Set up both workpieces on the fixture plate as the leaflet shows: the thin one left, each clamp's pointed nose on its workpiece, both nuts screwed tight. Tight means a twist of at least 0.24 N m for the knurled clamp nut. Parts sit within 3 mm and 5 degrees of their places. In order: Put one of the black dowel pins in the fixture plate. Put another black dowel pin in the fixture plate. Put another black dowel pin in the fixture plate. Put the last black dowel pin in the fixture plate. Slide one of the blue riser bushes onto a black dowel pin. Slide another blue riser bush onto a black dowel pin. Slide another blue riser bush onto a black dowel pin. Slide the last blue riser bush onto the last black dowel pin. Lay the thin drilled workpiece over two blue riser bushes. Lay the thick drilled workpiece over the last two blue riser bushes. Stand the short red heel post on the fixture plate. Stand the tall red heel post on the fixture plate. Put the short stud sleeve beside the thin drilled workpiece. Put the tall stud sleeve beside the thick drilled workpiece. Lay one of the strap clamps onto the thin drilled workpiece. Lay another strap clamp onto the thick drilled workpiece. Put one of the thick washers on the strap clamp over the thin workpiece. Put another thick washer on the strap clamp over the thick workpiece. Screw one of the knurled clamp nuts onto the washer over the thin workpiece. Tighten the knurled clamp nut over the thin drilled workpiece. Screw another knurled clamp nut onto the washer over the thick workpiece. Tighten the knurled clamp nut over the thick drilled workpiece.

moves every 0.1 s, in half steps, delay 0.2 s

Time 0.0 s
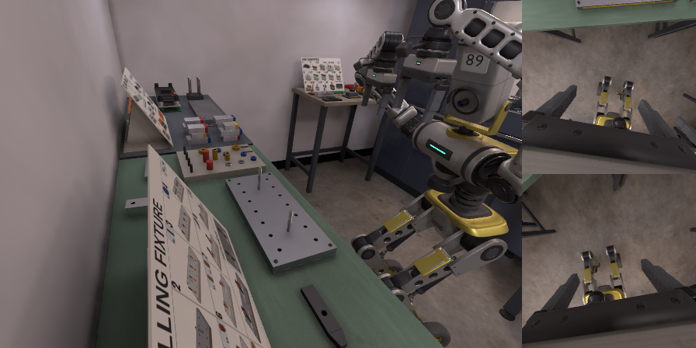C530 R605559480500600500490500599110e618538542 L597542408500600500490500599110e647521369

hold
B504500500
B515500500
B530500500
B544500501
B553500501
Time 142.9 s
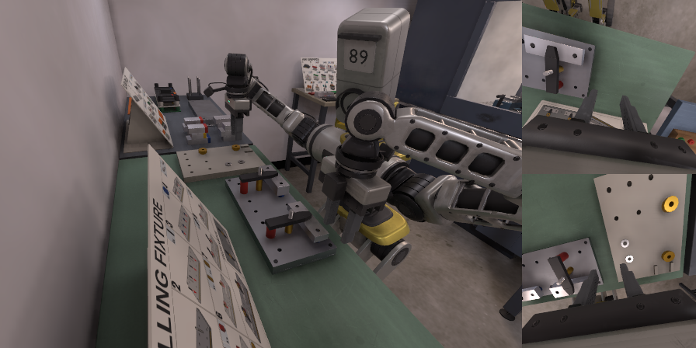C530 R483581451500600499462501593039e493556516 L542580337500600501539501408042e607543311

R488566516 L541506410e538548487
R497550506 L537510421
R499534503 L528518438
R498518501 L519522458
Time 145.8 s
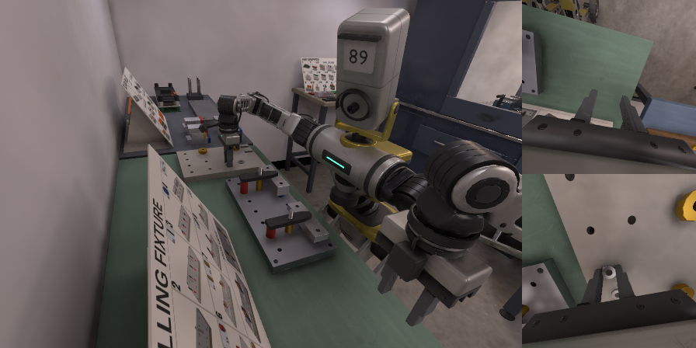C530 R477612459500600500462500592023e497572527 L556585307500600500539500408042e621561306

R515414472e481452469
R527422452e477440456 Le496506497
R535438434
R542462421
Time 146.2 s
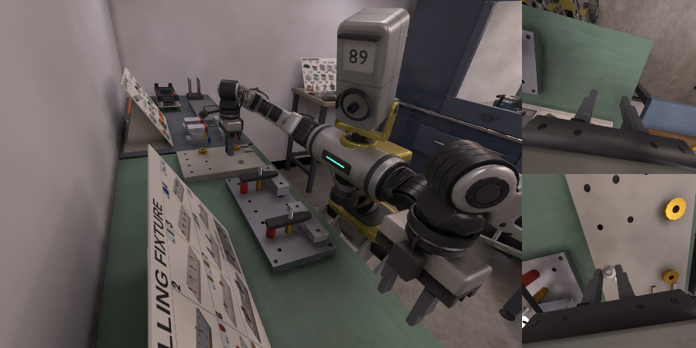C530 R479597456500600499462501592023e495566522 L556585307500600500539500408042e621561306

R547482414
R550494410e479452425
R549498408e485452420
R549500408e486458414
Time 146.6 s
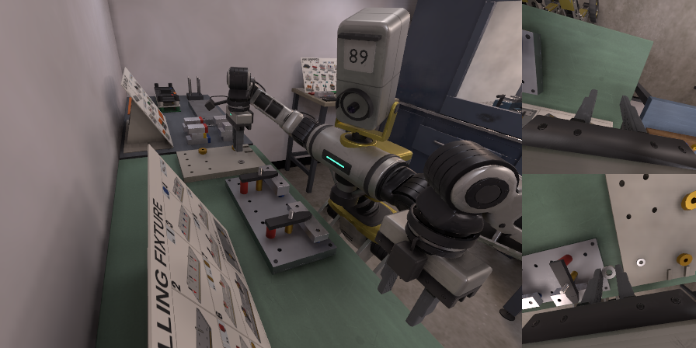C530 R488588439500600500462500592023e489554508 L556585307500600500539500408042e620562305

R549502408e491462410
R549502408e496466407
R549500408e502470406
R549500408e508474405
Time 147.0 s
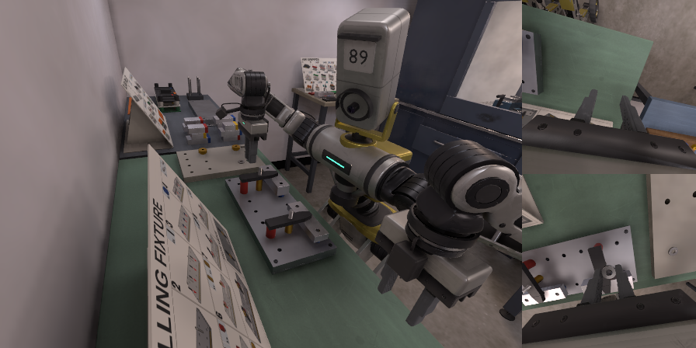C530 R499587419500600500462500592023e486544489 L556585307500600500539500408042e620562305

R547500409e515478404
R547500409e520482406
R549502408e527486406
R546504412
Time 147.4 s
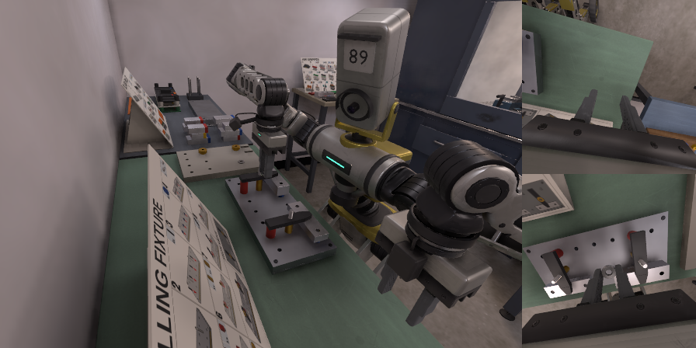C530 R510587399500600501462500592023e488538468 L556585307500600500539500408042e620562305

R543506418
R536512431
R526518447
R514520470
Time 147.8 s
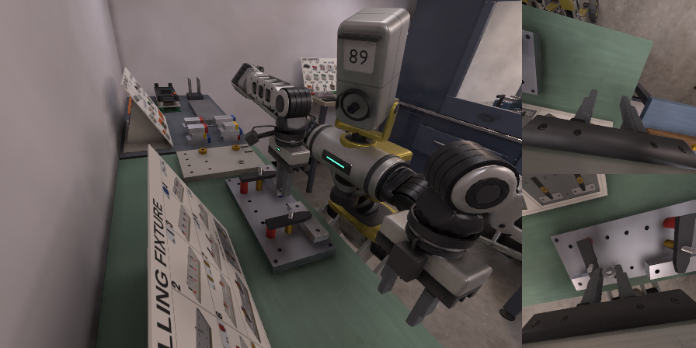C530 R520588380500600500462500592023e494536448 L556585307500600500539500408042e620562305

R505518488
R501512497
hold
hold
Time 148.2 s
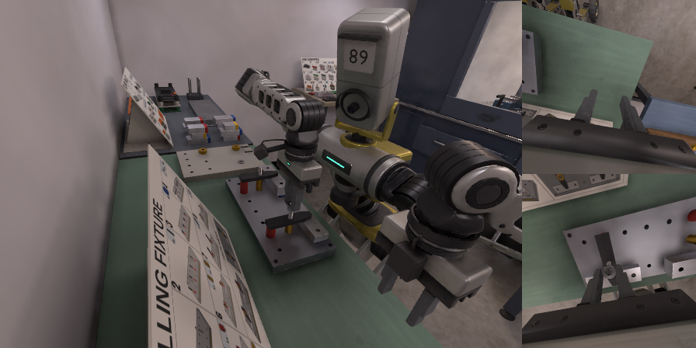C530 R524592373500600500462500592023e497538440 L556585307500600500539500408042e620562305

R500500500
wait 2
R500506500
R503514501
R503516501
R500516500
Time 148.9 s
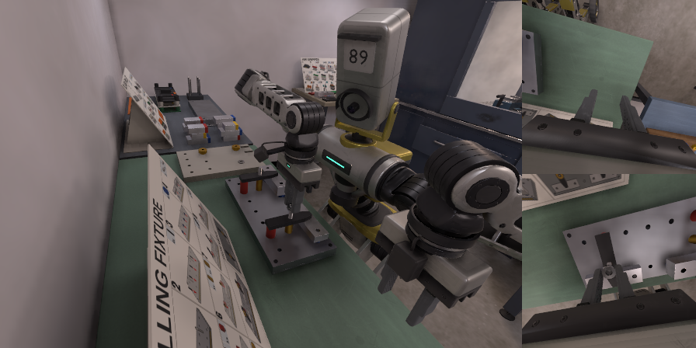C530 R524593373500600500462500592023e497538440 L556585307500600500539500408042e620562305

R500522500
R500526500e499502498
R500522500
R500514500
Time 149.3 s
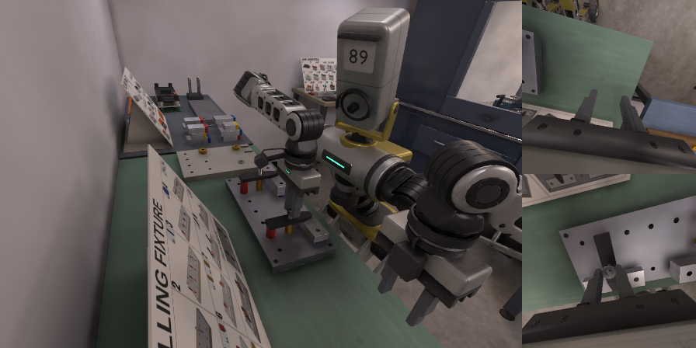C530 R525597373500600500462500592023e496540439 L556585307500600500539500408042e620562305

hold
hold
hold
R500500500500500500514
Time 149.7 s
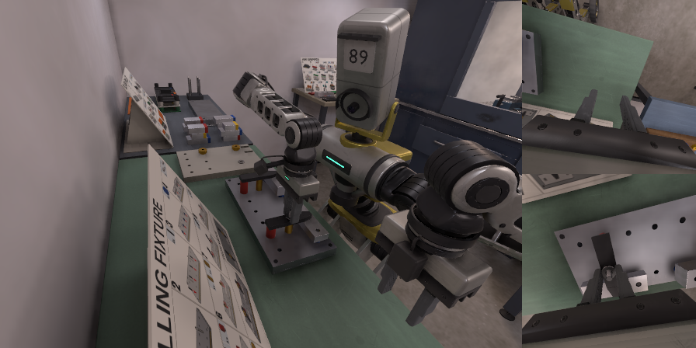C530 R525600373500600500462500592023e496540439 L556585307500600500539500408042e620562305

R500500500500500500510
hold
hold
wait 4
R500486500
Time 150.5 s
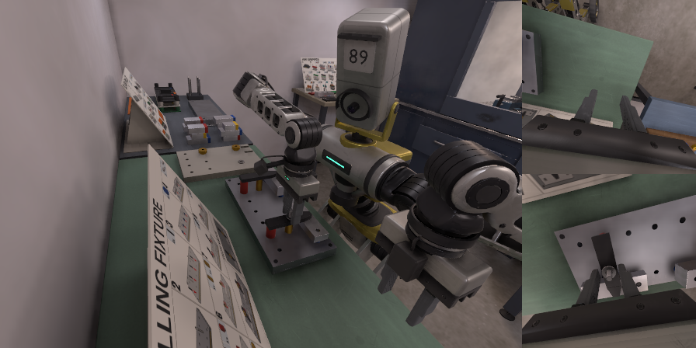C530 R525600373500600500462500592033e496540439 L556585307500600500539500408042e620562305

R500458500
R494436510
R486424530
R473436555
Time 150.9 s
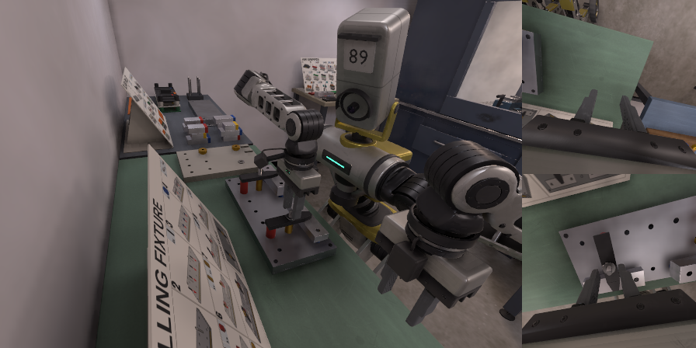C530 R525594373500600500462500592033e496539439 L556585307500600500539500408042e620562305

R461462580e476486583
R453484595500500500506e470496597
R451496600e468508601
R451500600e472516601
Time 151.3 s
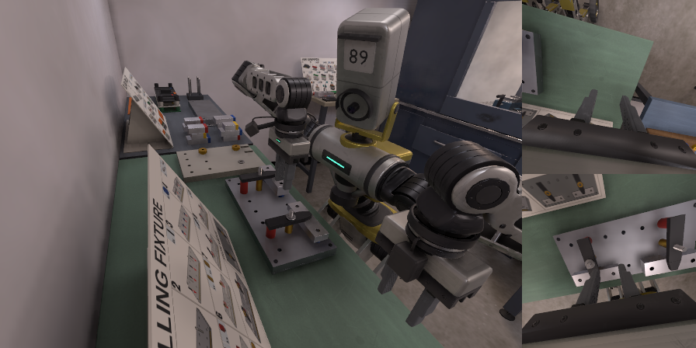C530 R518583387500600499462501592037e494534452 L556585307500600500539500408042e620562305

R451500600e479522602
R451500600e486528602
R451502600e494532600
R451502600e501538599
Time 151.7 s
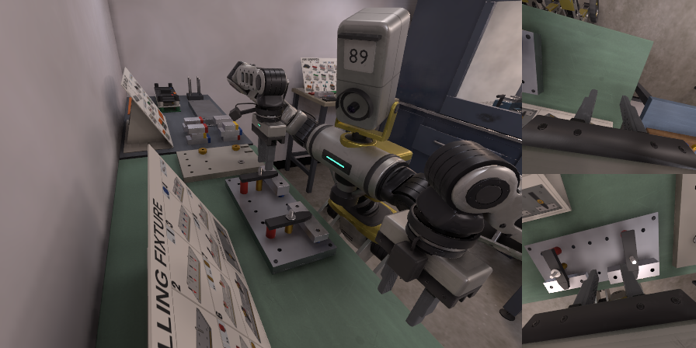C530 R507583409500600499462501592039e487538475 L556585307500600500539500408042e620562305

R451500600e508542596
R451500600503500501500e515544592
R455500603e522546588
R462500604e527550585
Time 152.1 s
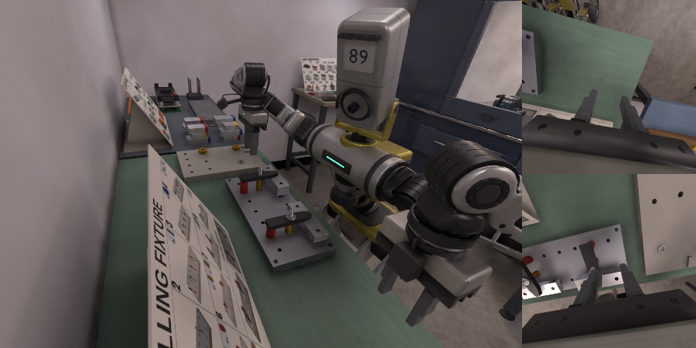C530 R496583431500600499462501592039e487546498 L556585307500600500539500408042e620562305

R470500606e534554581
R483516600e538558575
R496540586e540560567
R502558563
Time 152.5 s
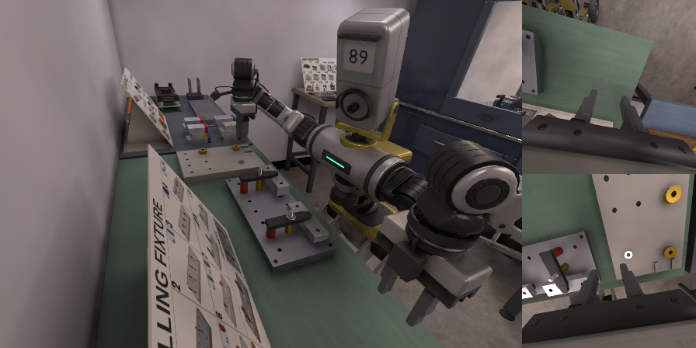C530 R489583454500600499462501592039e493557517 L556585307500600500539500408042e620562305

R502566533
R501558511
R502538504
R501520502
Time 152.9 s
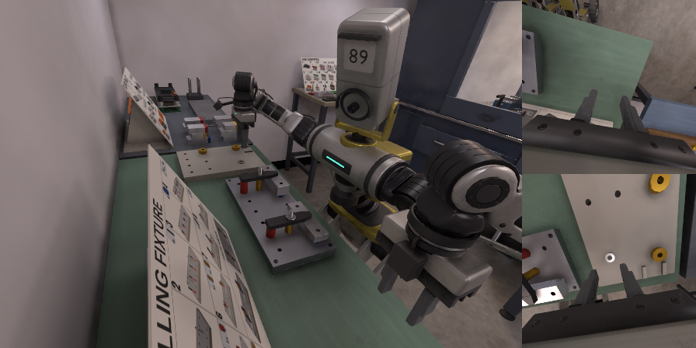C530 R489596465500600500462500592039e501570529 L556585307500600500539500408042e620562305

hold
hold
hold
R499518498
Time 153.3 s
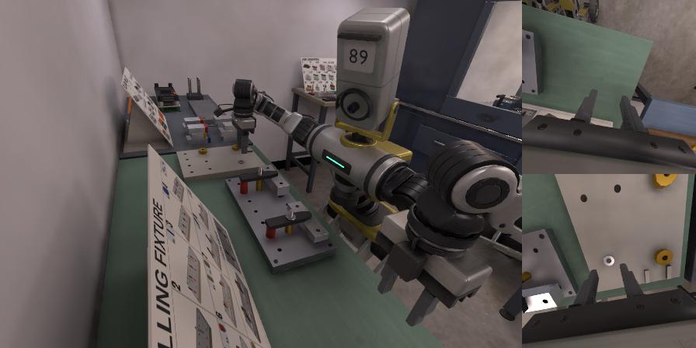C530 R489600465500600500462500592039e502572531 L556585307500600500539500408042e620562305

R499536498
R501546502
R501544502500500500494
R500532500
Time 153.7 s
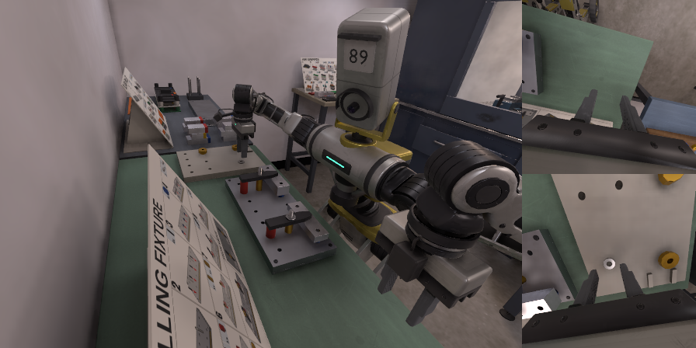C530 R489605465500600500462500592039e503574531 L556585307500600500539500408042e620562305

R500520500
R500512500
hold
R500502500
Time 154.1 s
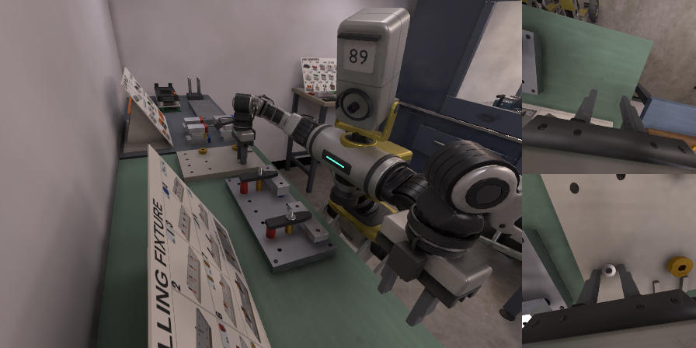C530 R489611465500600500462500592033e504576533 L556585307500600500539500408042e620562305

R500500500500500500476
hold
hold
hold
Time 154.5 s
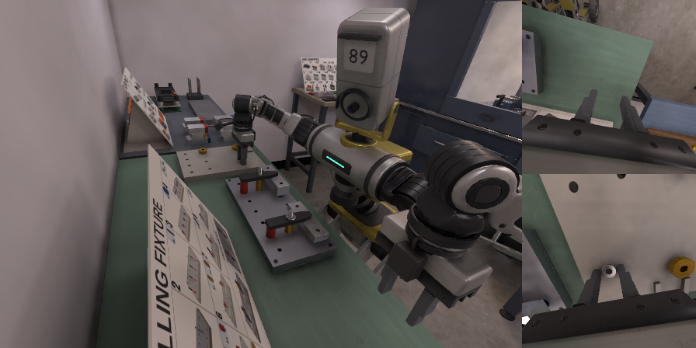C530 R489612465500600500462500592023e504576533 L556585307500600500539500408042e620562305

R500496500
R500476500
R499450498
R499424494
R497408486
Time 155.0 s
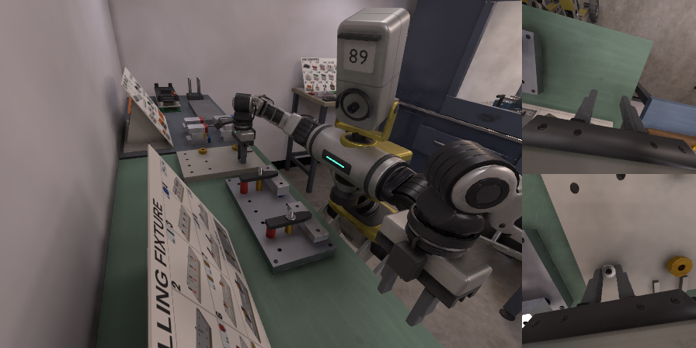C530 R489610465500600500462500592023e504576532 L556585307500600500539500408042e620562305

R495414464e467440459
R493434440
R504464418
R520490406
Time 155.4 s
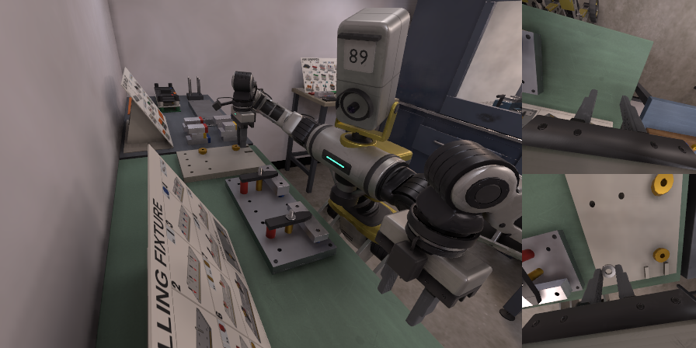C530 R488592461500600500462500592023e498567526 L556585307500600500539500408042e620562305

R533500405
R543500407e476448425
R548502411
R549502417
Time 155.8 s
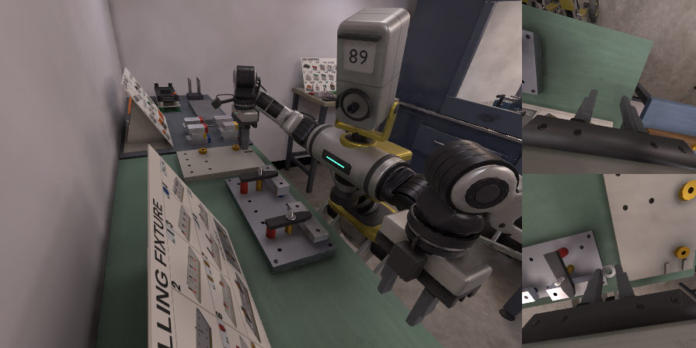C530 R492587442500600501462499592023e489554510 L556585307500600500539500408042e620562305

R542504430
R533506446
R522510465e499486469
R512510480
